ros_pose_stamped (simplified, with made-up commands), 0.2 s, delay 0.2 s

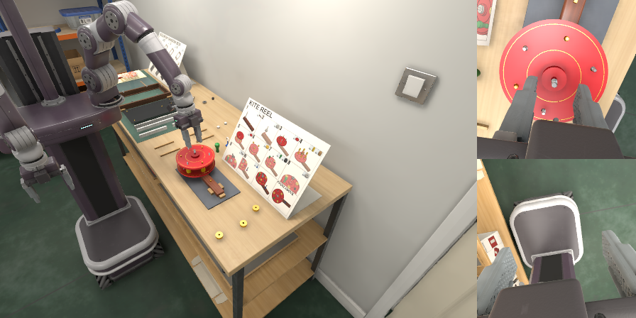R 334 -104 100, 0 0 -100, 0 -100 0, 94. L 426 392 158, 17 3 -99, 13 -99 0, 41. Base. Camera 1203 44 755, -62 46 -64, 59 81 0
right_pose: {position: {x: 0.3340, y: -0.1039, z: 0.0997}, orientation: {x: 1.000, y: 0.000, z: -0.001, w: 0.001}}
right_gripper: {position: 0.0940}
left_pose: {position: {x: 0.4261, y: 0.3923, z: 0.1578}, orientation: {x: -0.994, y: -0.065, z: -0.086, w: 0.007}}
left_gripper: {position: 0.0411}
base: {forward: 0.0000, left: 0.0000, turn_left: 0.000}

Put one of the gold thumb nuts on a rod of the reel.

right_pose: {position: {x: 0.3323, y: -0.1037, z: 0.1004}, orientation: {x: 1.000, y: 0.000, z: 0.000, w: 0.001}}
left_pose: {position: {x: 0.4244, y: 0.3926, z: 0.1584}, orientation: {x: -0.994, y: -0.064, z: -0.087, w: 0.007}}
base: {forward: 0.0419, left: -0.0080, turn_left: 0.002}
